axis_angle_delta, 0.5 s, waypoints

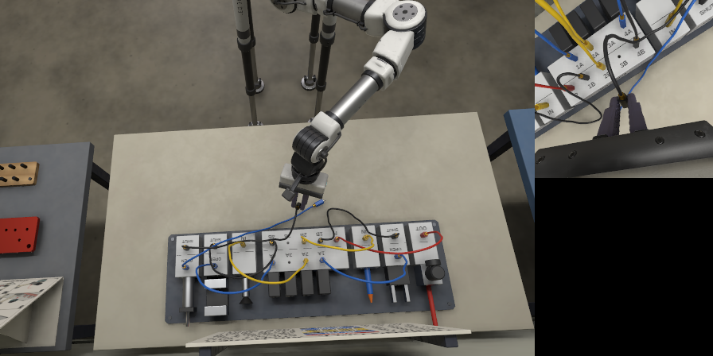R 826 -12 141, 34 -11 -93, -34 -94 -1, 14. Base. Camera 1089 -66 1110, -33 -3 -94, 5 100 -4

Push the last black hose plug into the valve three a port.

position: 8.3 -3.2 -1.6; rotation: -0.19 -0.86 0.48 30.9; gripper: 0.0
base: 0.0 0.0 0.0
